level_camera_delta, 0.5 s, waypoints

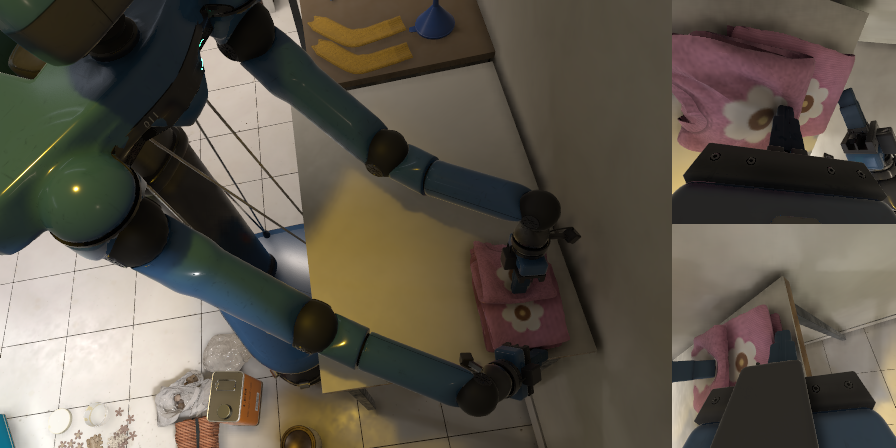R 267 1081 186, 68 62 40, 6 50 -87, 0. L 241 1041 322, -3 94 -34, 7 -34 -94, 0. Base. Camera 1108, -13 89 43, 99 14 0

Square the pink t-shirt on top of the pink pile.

R491474490492498507500 L500483501503499497500 B500500500
